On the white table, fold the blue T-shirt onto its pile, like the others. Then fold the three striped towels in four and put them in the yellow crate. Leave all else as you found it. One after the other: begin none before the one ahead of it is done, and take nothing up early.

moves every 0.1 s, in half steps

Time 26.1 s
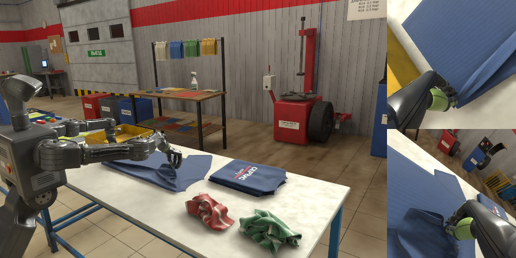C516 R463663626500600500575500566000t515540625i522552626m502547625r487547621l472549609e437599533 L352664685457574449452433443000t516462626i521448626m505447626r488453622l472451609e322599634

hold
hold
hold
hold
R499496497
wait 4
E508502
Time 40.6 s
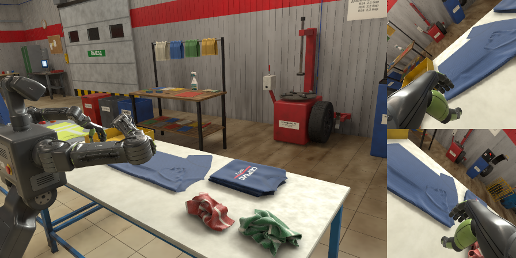C516 R433623575500600500565500576050t515514625i521579625m504579625r487580622l473582609e448581485 L357623640500600500435500424051t515486624i521421625m504420625r488420621l473419609e266580641

E471495
E439490
E409484
E394482
E397482
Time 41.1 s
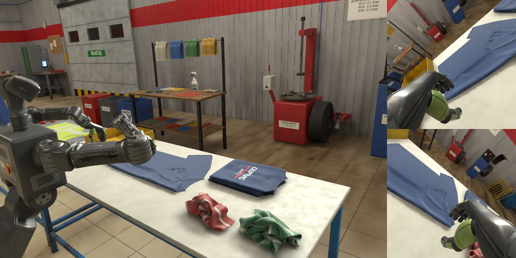C516 R433623575500600500565500576050t515514625i521579625m504579625r487580622l473582609e448581485 L357623640500600500435500424051t515486624i521421625m504420625r488420621l473419609e266580641

E420486
hold
hold
hold
hold
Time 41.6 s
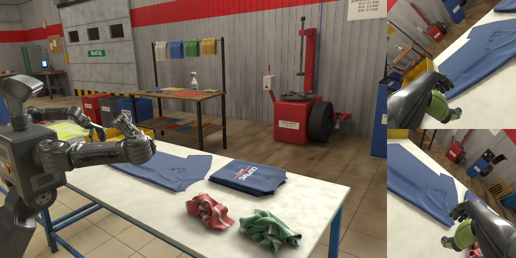C516 R433623575500600500565500576050t515514625i521579625m504579625r487580622l473582609e448581485 L357623640500600500435500424051t515486624i521421625m504420625r488420621l473419609e266580641

hold
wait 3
B500497500
B499493500
R501498496 B499488500
B499484500
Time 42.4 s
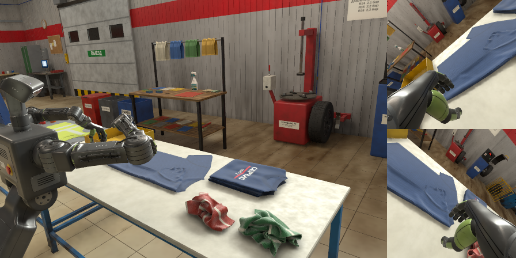C516 R434623574500600500565500576050t515514625i521579625m504579625r487580622l473582609e450581483 L359623639500600500435500424051t515486624i521421625m504420625r488420621l473419609e268580639

B499479500
B498475500
B498471500
B498468500
B498464500
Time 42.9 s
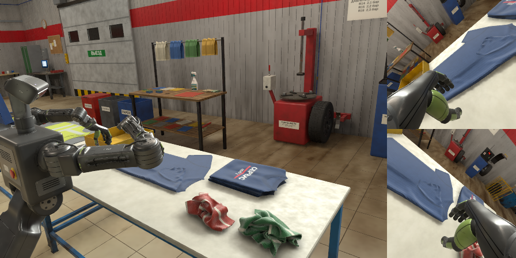C516 R445623563500600500565500576050t515514625i521579625m504579625r487580622l473582609e460581473 L369623628500600500435500424051t515486624i521421625m504420625r488420621l473419609e278580629

B497461500
B497457500
B497454500
B497450500
B496447500
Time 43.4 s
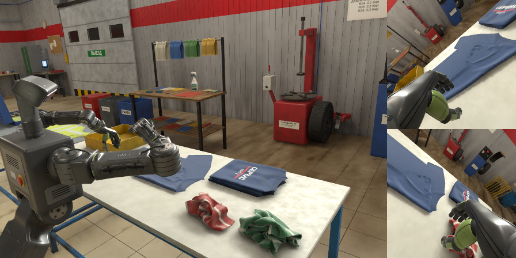C516 R462623547500600500565500576050t515514625i521579625m504579625r487580622l473582609e478581456 L387623612500600500435500424051t515486624i521421625m504420625r488420621l473419609e296580612

B496445500
B496443501
B496440501
B496437500
B496437500
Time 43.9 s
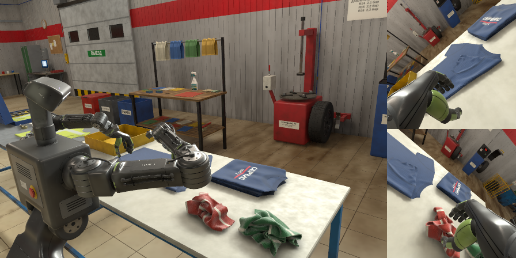C516 R486623524500600500565500576050t515514625i521579625m504579625r487580622l473582609e501581434 L410623589500600500435500424051t515486624i521421625m504420625r488420621l473419609e319580589

B495435500
B495433500
B495432500
B495431500
B495431500
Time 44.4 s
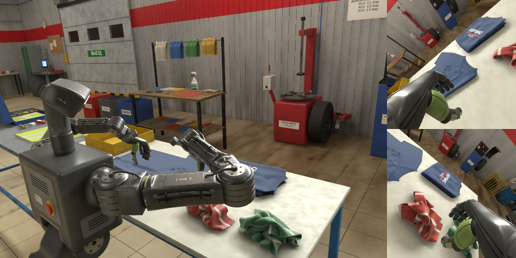C516 R512623498500600500565500576050t515514625i521579625m504579625r487580622l473582609e528581408 L436623563500600500435500424051t515486624i521421625m504420625r488420621l473419609e345580563

B496430500
B496430500
B495431500
B495432500
B495432500
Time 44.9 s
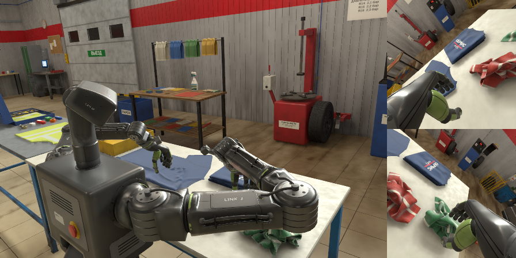C516 R540623471500600500565500576050t515514625i521579625m504579625r487580622l473582609e555581381 L464623536500600500435500424051t515486624i521421625m504420625r488420621l473419609e373580537

B495434500
B496435501
L498498499 B496436501
B496439500
B496441499
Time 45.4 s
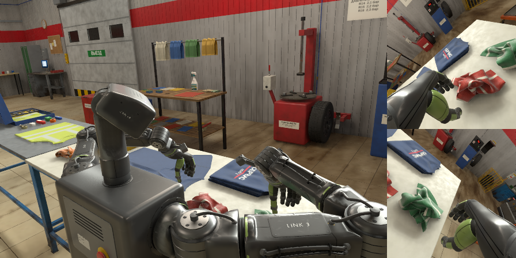C516 R566623447500600500565500576050t515514625i521579625m504579625r487580622l473582609e581581357 L490623511500600500435500424051t515486624i521421625m504420625r488420621l473419609e398580512

B496444500
B496445500
B496448500
B497452500
B497455500
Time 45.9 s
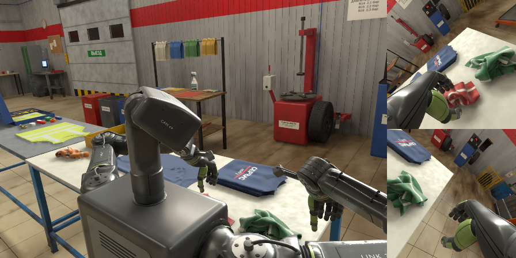C516 R587623426500600500565500576050t515514625i521579625m504579625r487580622l473582609e602581336 L511623490500600500435500424051t515486624i521421625m504420625r488420621l473419609e420580491

B497458500
B497461501
B498465501
B498468500
B498473499
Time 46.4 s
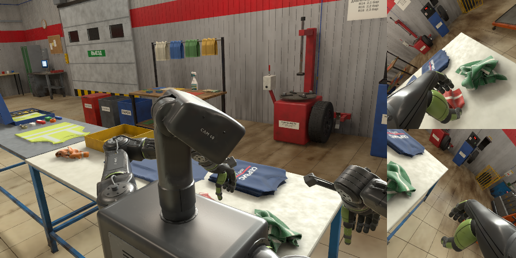C516 R602623412500600500565500576050t515514625i521579625m504579625r487580622l473582609e617581322 L526623476500600500435500424051t515486624i521421625m504420625r488420621l473419609e434580477

B498477500
B499481500
B499485500
B499489500
B499493500
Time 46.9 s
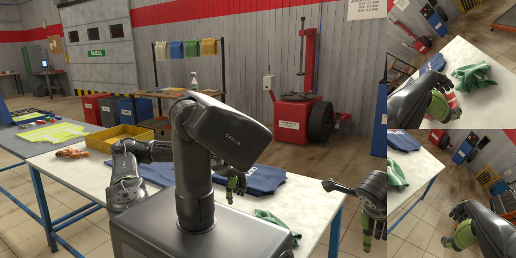C516 R609623405500600500565500576050t515514625i521579625m504579625r487580622l473582609e624581315 L533623469500600500435500424051t515486624i521421625m504420625r488420621l473419609e441580470

hold
hold
hold
hold
hold
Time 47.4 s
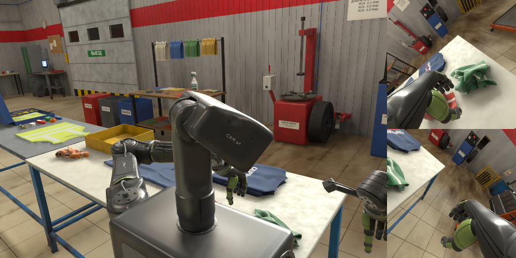C516 R609623405500600500565500576050t515514625i521579625m504579625r487580622l473582609e624581314 L533623469500600500435500424051t515486624i521421625m504420625r488420621l473419609e442580469

hold
hold
B500494500
B501486500
B501476500
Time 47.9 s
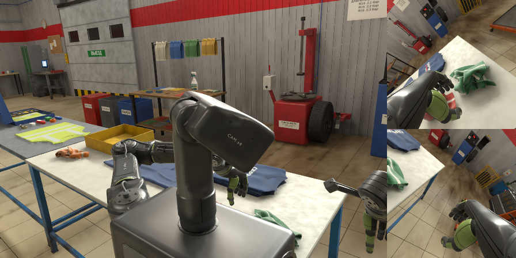C516 R610623403501600499565500576050t515514625i521579625m504579625r487580622l473582609e627581313 L534623468500600500435500424051t515486624i521421625m504420625r488420621l473419609e444580468

B502467500
B502459499
B503452499
B503446500
B503442500
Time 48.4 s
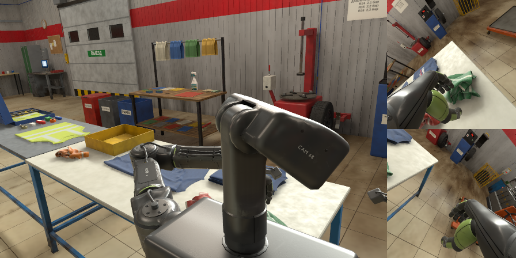C516 R630623388500600500565500576050t515514625i521579625m504579625r487580622l473582609e645582298 L554623453500600500435500424051t515486624i521421625m504420625r488420621l473419609e463580454

B503439499
B503437499
B504437499
B504440500
B503442500
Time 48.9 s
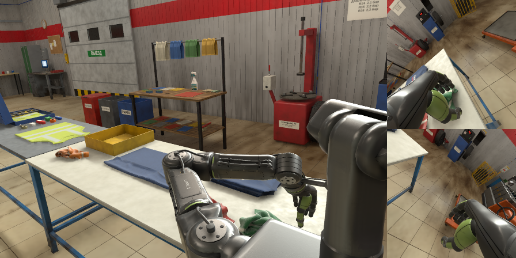C516 R658623367500600500565500576050t515514625i521579625m504579625r487580622l473582609e672581278 L582623432500600500435500424051t515486624i521421625m504420625r488420621l473419609e491580433

B502447499
B502453499
B502459499
B502467500
B502476500
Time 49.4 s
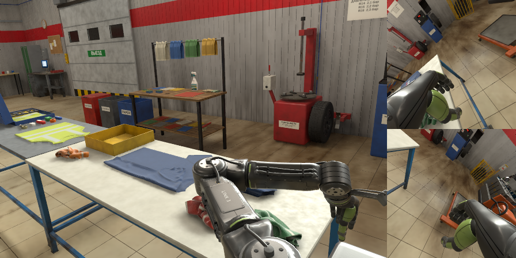C516 R677623352500600500565500576050t515514625i521579625m504579625r487580622l473582609e692581262 L602623417500600500435500424051t515486624i521421625m504420625r488420621l473419609e510580418

B501485500
hold
B501499500
B504501500
B507500500
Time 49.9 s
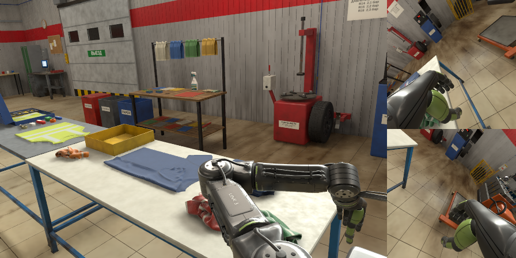C516 R680623350500600500565500576050t515514625i521579625m504579625r487580622l473582609e696581261 L604623415500600500435500424051t515486624i521421625m504420625r488420621l473419609e514580416

B510500500
B513500500
B516500500
B519499500
B522500500
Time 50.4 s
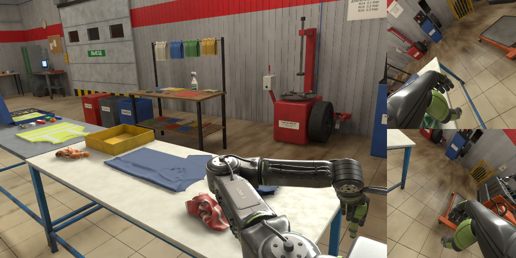C516 R686623356500600500565500576050t515514625i521579625m504579625r487580622l473582609e701582266 L610623421500600500435500424051t515486624i521421625m504420625r488420621l473419609e519580422

B524500500
B527500500
B529500501
B532500501
B534500500
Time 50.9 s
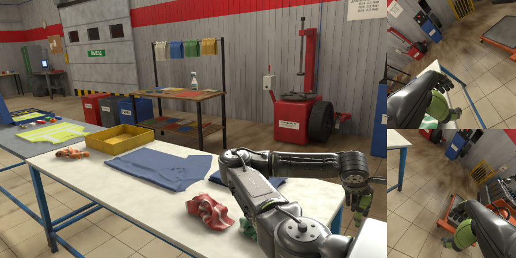C516 R695623368500600500565500576050t515514625i521579625m504579625r487580622l473582609e710582278 L620623433500600500435500424051t515486624i521421625m504420625r488420621l473419609e529580434

B537500500
B539500500
B542500500
B544500500
B546500500
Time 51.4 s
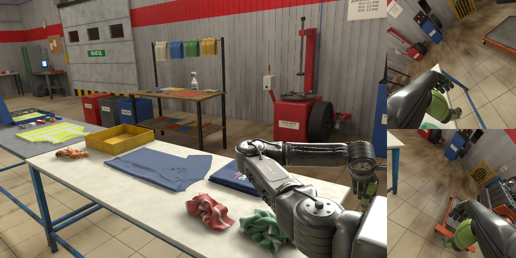C516 R710623385500600500565500576050t515514625i521579625m504579625r487580622l473582609e725582295 L634623450500600500435500424051t515486624i521421625m504420625r488420621l473419609e543580451

B548500500
B550500500
B551500501
B553500501
B555500500
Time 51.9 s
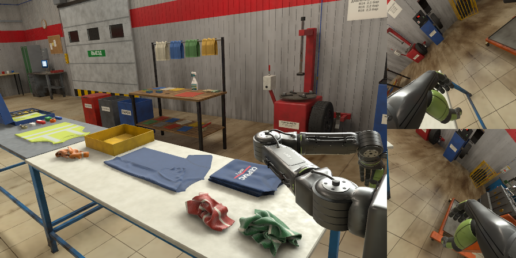C516 R728623406500600500565500576050t515514625i521579625m504579625r487580622l473582609e743582316 L652623471500600500435500424051t515486624i521421625m504420625r488420621l473419609e561580472

B557500500
B558500500
B558500500
B560500500
B561500500
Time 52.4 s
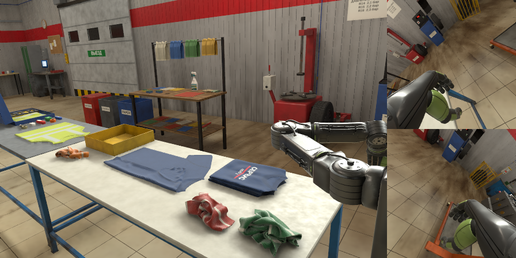C516 R749623431500600500565500576050t515514625i521579625m504579625r487580622l473582609e764582341 L673623496500600500435500424051t515486624i521421625m504420625r488420621l473419609e582580496

B562500500
B563500501
B564500501
B564500500
B565500500
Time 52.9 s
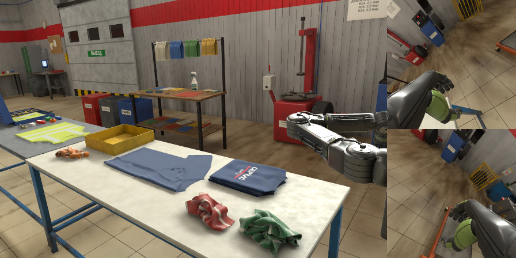C516 R771623457500600500565500576050t515514625i521579625m504579625r487580622l473582609e786581367 L695623522500600500435500424051t515486624i521421625m504420625r488420621l473419609e604580523

B565500500
B564500500
B564500500
B565500501
B565500501
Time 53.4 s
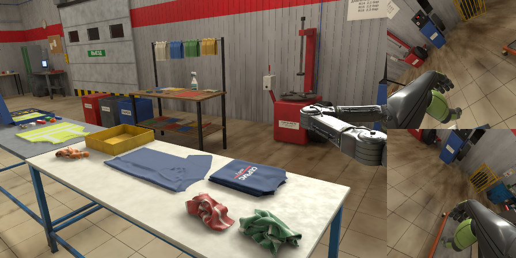C516 R794623485500600500565500576050t515514625i521579625m504579625r487580622l473582609e809581395 L718623549500600500435500424051t515486624i521421625m504420625r488420621l473419609e627580550

B565500500
B564500500
B562500500
B562500500
B562500500
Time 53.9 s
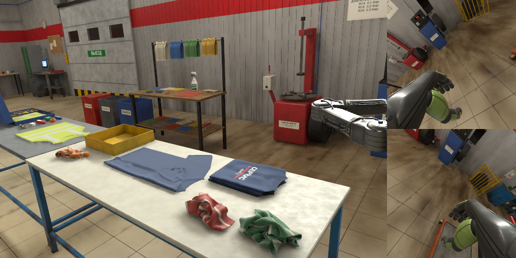C516 R817623512500600500565500576050t515514625i521579625m504579625r487580622l473582609e832581422 L741623576500600500435500424051t515486624i521421625m504420625r488420621l473419609e650580577

B560500501
B559500501
B558500500
B556500500
B555500500
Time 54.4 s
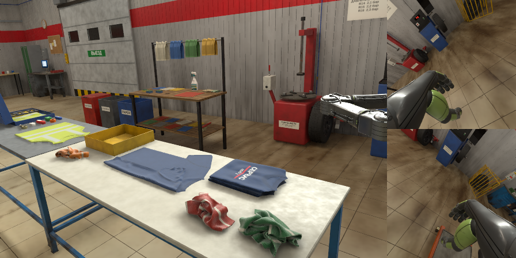C516 R838623537500600500565500576050t515514625i521579625m504579625r487580622l473582609e853581447 L762623601500600500435500424051t515486624i521421625m504420625r488420621l473419609e670580601

B553500500
B552500500
B550500500
B548500500
B545500501
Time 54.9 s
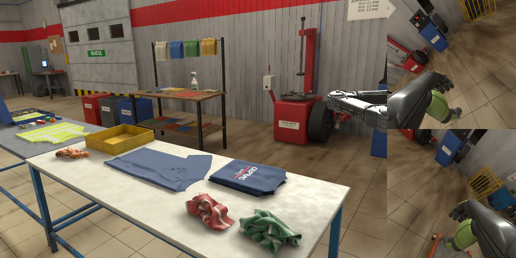C516 R856623558500600500565500576050t515514625i521579625m504579625r487580622l473582609e871581468 L780623623500600500435500424051t515486624i521421625m504420625r488420621l473419609e688580623

B544500501
B542500500
B539500500
B536500500
B534500500
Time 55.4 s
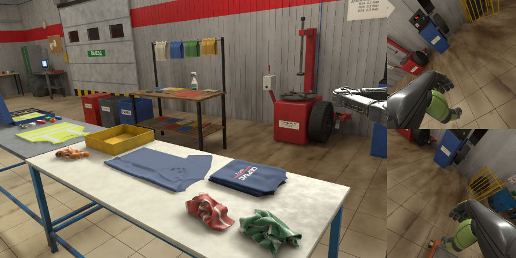C516 R870623576500600500564500576050t515514625i521579625m504579625r487580622l473582609e886581485 L794623640500600500436500424051t515486624i521421625m504420625r488420621l473419609e703580640

B532500500
B529500500
B527500500
B524500500
B521500500
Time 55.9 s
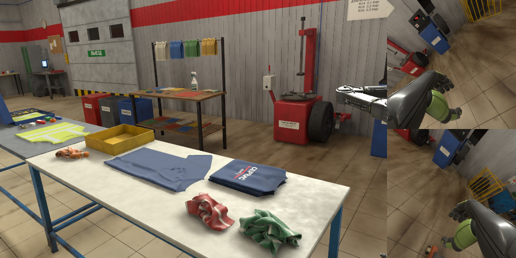C516 R880623588500600500564500576050t515514625i521579625m504579625r487580622l473582609e896581498 L804623652500600500436500424051t515486624i521421625m504420625r488420621l473419609e713580652

B518500500
B516500500
B513500500
B510500500
B507500500
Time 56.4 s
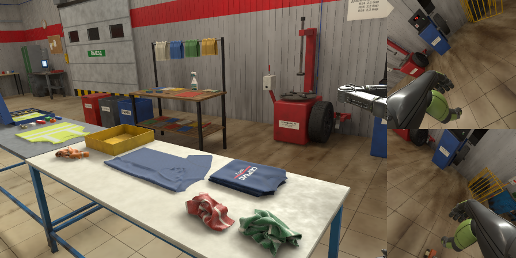C516 R885623594500600500564500576050t515514625i521579625m504579625r487580622l473582609e901581504 L809623658500600500435500424051t515486624i521421625m504420625r488420621l473419609e718580658

B504500500
B502500501
B502500505
B505500511
B508500518
